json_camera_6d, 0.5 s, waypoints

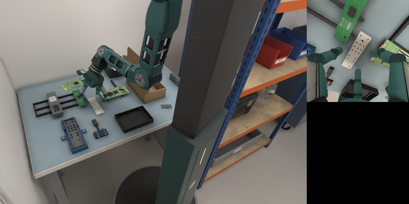R -292 -20 1073, -7 77 63, 85 -28 44, 71, tips 0 -52 153, 35 20 148, -34 20 147. Base. Camera 1555, 7 -77 -64
{"arm": {"position": [-0.292, -0.020, 1.073], "rotation": [-0.522, -0.566, 0.638, 0.850, -0.285, 0.443], "gripper": 0.071, "thumb": [0.000, -0.052, 0.153], "index": [0.035, 0.020, 0.148], "middle": [-0.034, 0.020, 0.147]}, "base": [0.000, 0.000, 0.000]}

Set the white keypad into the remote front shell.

{"arm": {"position": [-0.293, -0.011, 1.083], "rotation": [-0.521, -0.573, 0.633, 0.851, -0.288, 0.439], "gripper": 0.053, "thumb": [0.000, -0.039, 0.151], "index": [0.027, 0.015, 0.140], "middle": [-0.027, 0.016, 0.140]}, "base": [0.000, 0.000, 0.000]}
